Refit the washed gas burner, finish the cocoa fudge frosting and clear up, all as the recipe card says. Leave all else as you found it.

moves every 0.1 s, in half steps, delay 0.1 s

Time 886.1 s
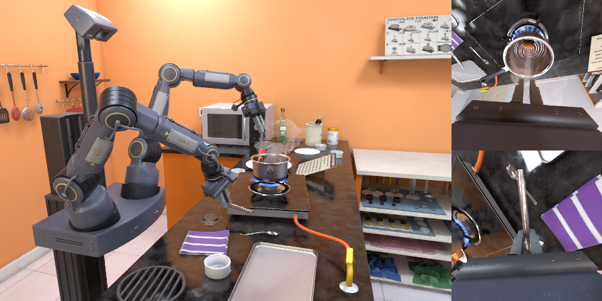C514 R499618524528591532441542431012e430525464 L540568600536588471564499577011e441507613

L497498473
L499498486
hold
hold
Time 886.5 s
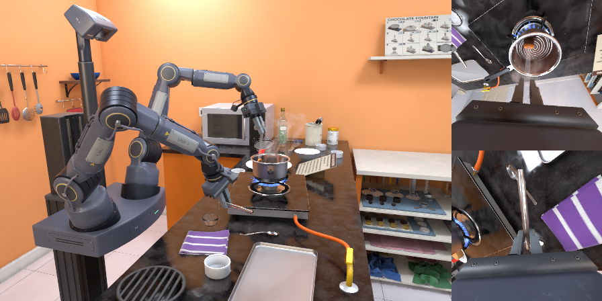C514 R500618524528591532441542431012e430525464 L539568596536589471564500577011e440506612

hold
hold
hold
hold
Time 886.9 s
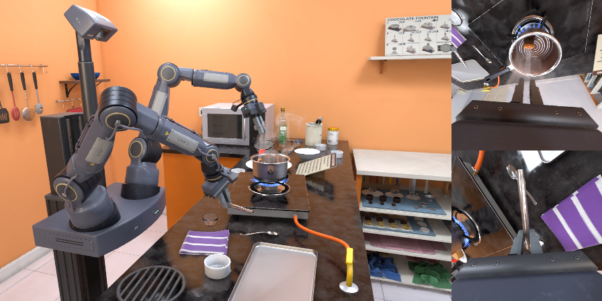C514 R500618524528591532441542431012e430525465 L540568596536589471564500577011e440506612

hold
hold
hold
hold
